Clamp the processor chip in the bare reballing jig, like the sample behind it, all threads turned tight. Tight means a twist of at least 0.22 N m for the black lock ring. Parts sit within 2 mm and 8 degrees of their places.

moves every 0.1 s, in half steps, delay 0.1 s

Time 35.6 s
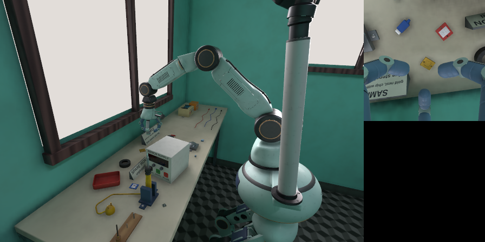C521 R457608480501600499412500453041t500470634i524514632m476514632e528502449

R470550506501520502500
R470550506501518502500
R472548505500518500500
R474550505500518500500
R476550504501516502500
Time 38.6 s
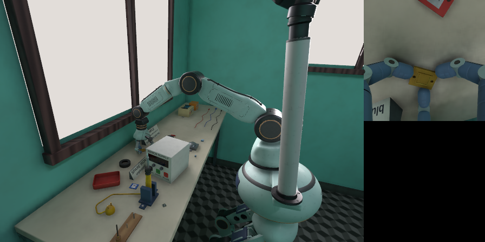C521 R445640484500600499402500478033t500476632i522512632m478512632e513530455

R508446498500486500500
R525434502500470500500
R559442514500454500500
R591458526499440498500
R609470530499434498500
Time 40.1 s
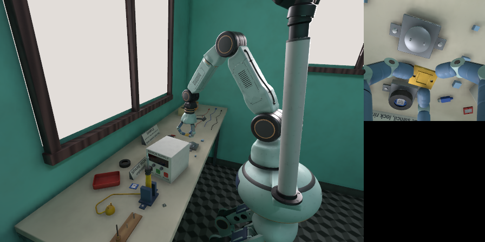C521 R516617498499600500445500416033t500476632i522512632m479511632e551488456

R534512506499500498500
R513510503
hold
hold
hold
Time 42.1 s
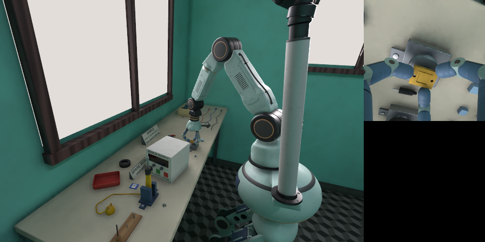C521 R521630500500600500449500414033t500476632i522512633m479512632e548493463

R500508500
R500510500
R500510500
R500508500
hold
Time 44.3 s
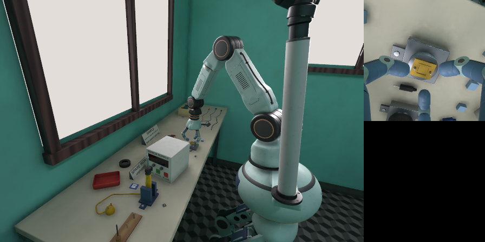C521 R521626500500600500449500414042t500471633i525514633m475514633e550490461

R475416434500498500500t500504500i496498500m504498500
R470422415500496500500t500500499i498498498m503499498
R467432403499494498500t500502500i499499500m502499500
R468444393498490499500t500500499i498498499m503498499
R469454388498486501500t500501501i500500501m500500501
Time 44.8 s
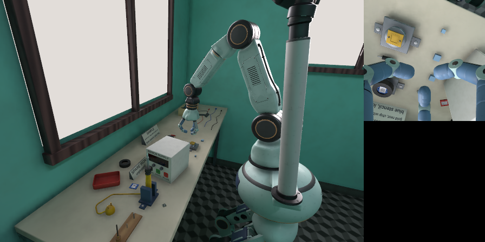C521 R514605481500600501451501413029t500477632i519511632m481511632e560479442

R470464384498484501500t500501499i497499499m502499499
R471470379498484501500t500501501i500501501m499501501
R474478377498484501500
R479488377498484499500
R480496377498484499500i501500500
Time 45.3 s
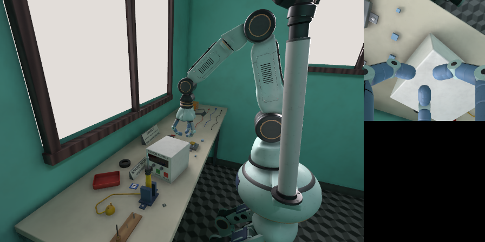C521 R506595449500600501464501407027t500478633i518511633m482511633e568474430

R479502373496484501500
R482512375496482501500
R484520376498482501500
R485532378498484501500
R485544378498484499500
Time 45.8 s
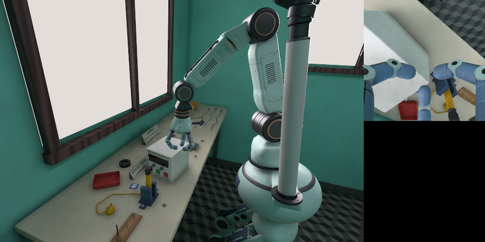C521 R501596416500600501479501402028t500478633i519511633m481511633e564474426

R485556386498484499500
R482570397496484501500
R477588413496486501500
R470604433498486501500
R467604459498490501500
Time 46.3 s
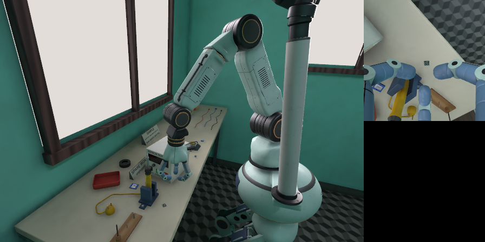C521 R496613387500600501493501400028t500478633i519511633m481511633e545483413

R467598484498494501500
R475576500
R485552504
R492528502
hold
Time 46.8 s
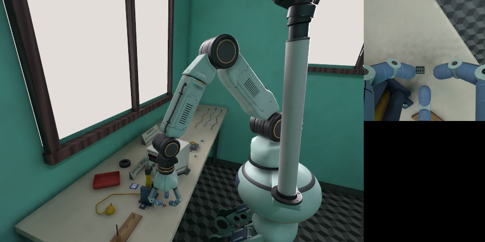C521 R489635382501600500498500400028t500478633i519511633m481511633e528498405

hold
hold
R499502502
R497504503
R497506505
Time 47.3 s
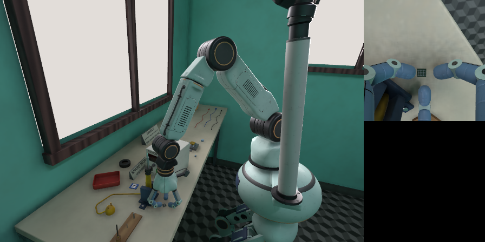C521 R488637382500600500498500400028t500478633i519511633m481511633e527499405

R497508505
R497508503
R498508501
R500508500t500505500i496497500m505497500
R500510500
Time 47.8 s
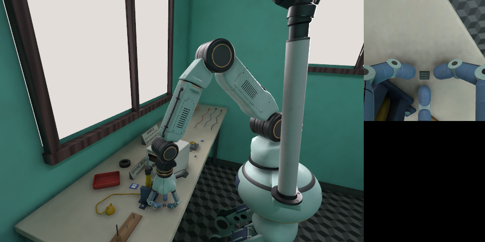C521 R488639383500600500498500400027t500479633i519511633m481511633e525500405

R500508500t500505500i496498500
Rt500504500i495498500m505497500
Rt500504500i495498500m504497500
Rt500504500i496498500m504497500
Rt500504500i496497500m504497500
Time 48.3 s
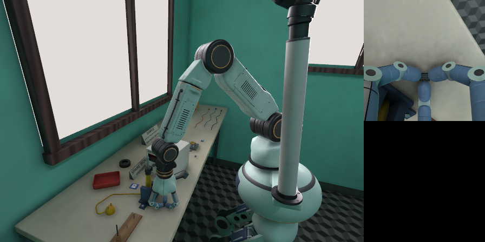C521 R487640383500600500498500400012t500486633i512507633m488507633e525501405

Rt500501498i497498498m503498498
Rt500503497i495497496m505497496
hold
hold
R501490498t500503498
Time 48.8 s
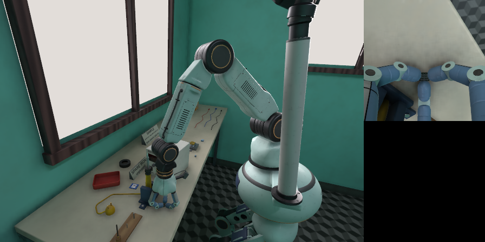C521 R487640383500600500498500400011t500486633i512507633m488506633e525501405

R501474496
R505446486
R507420480
R513398495
R517388518
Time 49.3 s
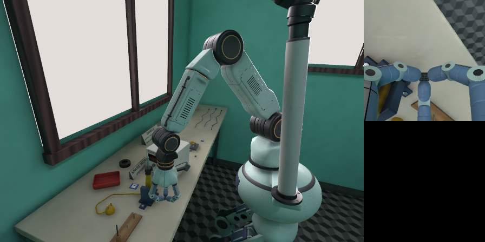C521 R489626380500600500498500400011t500486633i512507633m488506633e532494406

R520394553
R524410583
R522430602500502500500
R523446612500506500500
R527460619501512498500
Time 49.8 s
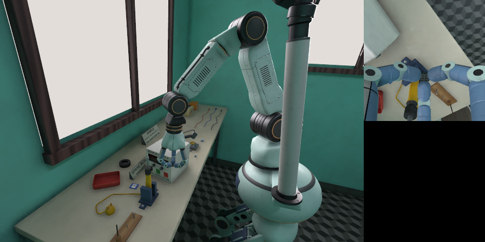C521 R495601400499600499497499400011t500486633i512507633m488506633e553479419

R528472625501518498500
R528484625502522499500
R527490627502526499500
R527498629502530499500
R529506627502530499500
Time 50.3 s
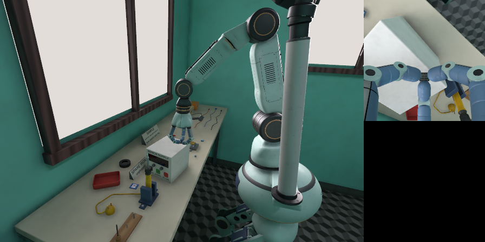C521 R502594433500600499478499403011t500486633i512507633m488506633e567474428

R531514628504528499500
R531520626504528499500
R530526624501528498500
R531534626502530499500
R532542622504530499500
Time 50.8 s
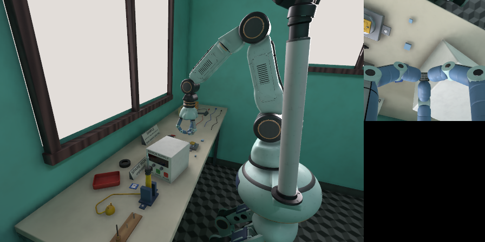C521 R511599467500600498452499412011t500486633i512507633m488506633e566475434

R532552616504528499500
R531564610502528499500
R530576600502528499500
R524582576502526499500
R515582552502524499500
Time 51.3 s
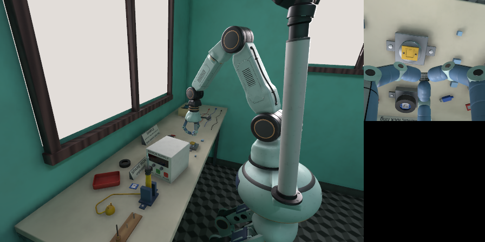C521 R520615496500600499431499427011t500486633i512507633m488506633e555483452

R507564525504516499500
R503542510502510499500
R502518501
R502506499
R500502500
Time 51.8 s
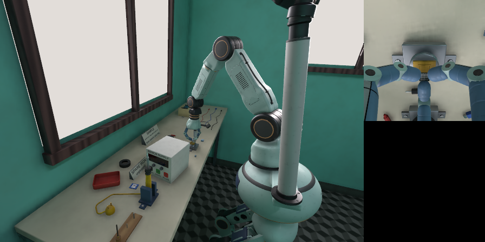C521 R521628501500600499424500435011t500486633i512507633m488506633e549492462

hold
hold
R500504500
R500508500
R500508500
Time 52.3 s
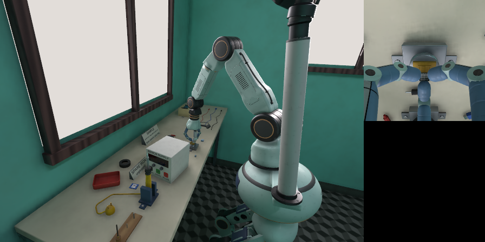C521 R521628501500600500424500435011t500486633i512507633m488506633e549492462

R500508500
R500508500
R500508500
R500508500
R500506500
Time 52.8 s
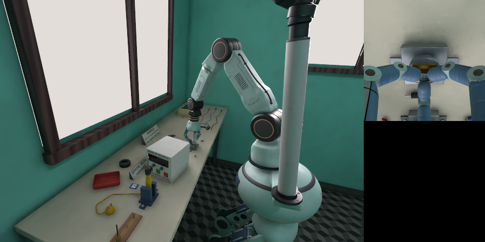C521 R521631501500600499424500435011t500486633i512507633m488506633e548493464

R500504500
hold
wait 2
Rt500501499i497499498m503499498
Rt500501500i499500500m501500500
Rt500498500i502501500m498501500
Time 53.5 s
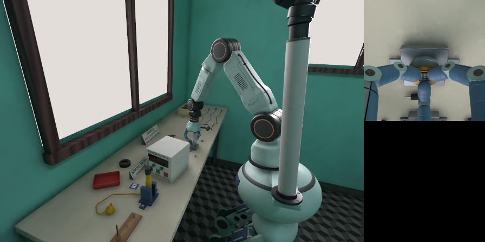C521 R521631501500600500424500435012t500486633i512507633m488506633e548494464

Rt500497500i503502500m497502500
hold
Rm498501500
hold
hold
R500492500
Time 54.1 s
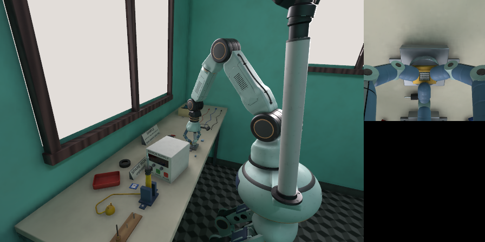C521 R521631501500600500424500435018t500483633i515509633m485508633e548494464

R500484500
R500476500
R497470497t500494500i505503500m495503500
R491450488t500486502i511506500m489507500
R483428473502498499500t500488501
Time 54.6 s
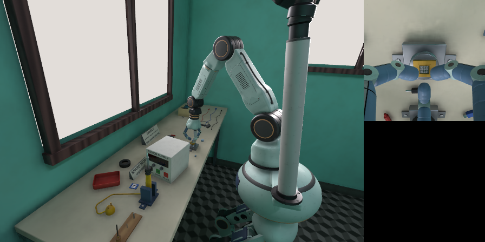C521 R521626500500600500424500435021t500482633i516509633m484509633e550491461

R467418451502492499500t500493500
R453420432500484500500t500498499
R442430420498472501500t500500499
R438440413498462501500
R435452409498454501500
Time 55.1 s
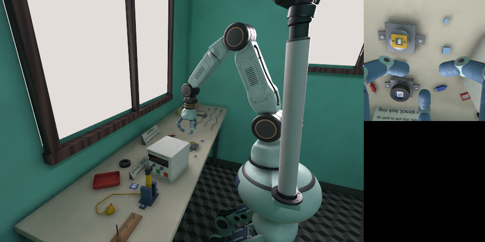C521 R511606486500600501433501426044t500470633i526515633m474515633e557481445

R432458404498446501500
R429466401498444501500
R427474401498444501500
R427482401498444501500
R426486399498442501500
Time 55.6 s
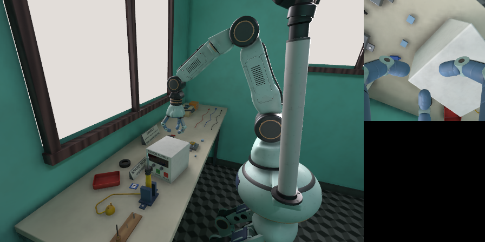C521 R492595460500600501475501403044t500470633i526515633m474515633e557478435

R426494399498444501500
R426502399498444501500
R426512399498444501500
R426522399498444501500
R427534403498444501500
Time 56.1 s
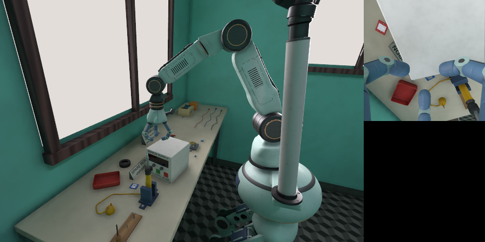C521 R471594432500600501528500404044t500470633i526515633m474515633e545484429

R429546409498444501500
R436566420499444502500
R445584432499444502500
R459604453498446501500
R476614477500448500500
